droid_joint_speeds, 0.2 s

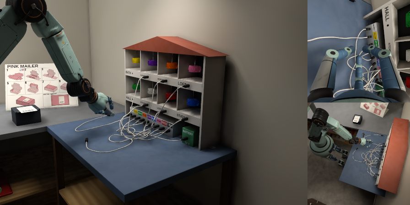R joints -10 24 120 -26 -29 70, 563 160 94, 72 35 -60, 65 -63 41, 22, tips 0 -19 147, 17 10 147, -16 10 147. Torso joints 208. Base. Camera -17 -975 454, 58 78 -24, 80 -59 1

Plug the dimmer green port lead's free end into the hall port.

[0.59, -0.21, 0.31, -2.14, -0.40, 0.96, 0.85, 0.000, 0.000, 0.000, 0.000, 0.000, 0.000, -0.006, 0.001, 0.001, 0.000, 0.000, 0.000, 0.00]
